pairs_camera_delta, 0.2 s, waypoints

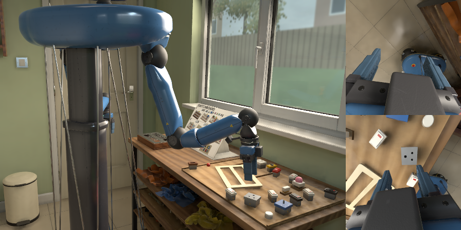R 302 231 1103, 9 98 16, -52 18 -84, 55. L -456 107 1930, -2 98 18, 93 8 -35, 94. Base. Camera 548, 2 -98 -18

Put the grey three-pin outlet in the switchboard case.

R: position x=+3 y=+18 z=-15 rotation rx=+0.9 ry=+1.1 rz=+4.6 | L: position x=+0 y=+0 z=+0 | base forward=+0 left=+0 turn_left=+0.0
